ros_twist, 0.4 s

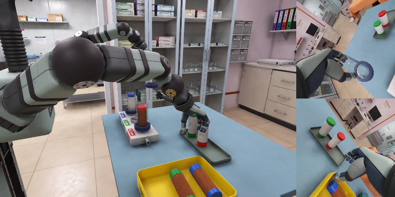R 594 -310 141, 0 0 -100, 100 5 0, 53, tips 13 6 104, 18 72 105, 3 72 105, -10 73 102. L 641 149 291, 0 1 -100, -92 38 1, 48, tips 13 -11 105, 17 -71 106, 4 -71 105, -10 -64 102. Base. Camera 239 -758 438, 37 88 -31, 92 -39 -1

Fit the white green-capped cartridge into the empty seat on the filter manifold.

right_twist: {linear: {x: 0.139, y: 0.179, z: 0.045}, angular: {x: -0.01, y: 0.00, z: 0.16}}
right_gripper: {position: 0.054}
right_thumb: {thumb_x: 0.000, thumb_y: 0.000, thumb_z: 0.000}
right_index: {index_x: 0.000, index_y: 0.000, index_z: 0.000}
right_middle: {middle_x: 0.000, middle_y: 0.000, middle_z: 0.000}
right_ring: {ring_x: 0.000, ring_y: 0.000, ring_z: 0.000}
left_twist: {linear: {x: 0.000, y: 0.001, z: 0.000}, angular: {x: 0.00, y: 0.00, z: 0.00}}
left_gripper: {position: 0.032}
left_thumb: {thumb_x: 0.000, thumb_y: 0.000, thumb_z: 0.000}
left_index: {index_x: 0.000, index_y: 0.000, index_z: 0.000}
left_middle: {middle_x: 0.000, middle_y: 0.000, middle_z: 0.000}
left_ring: {ring_x: 0.000, ring_y: 0.000, ring_z: 0.000}
cmd_vel: {linear: {x: 0.000, y: 0.000}, angular: {z: 0.000}}
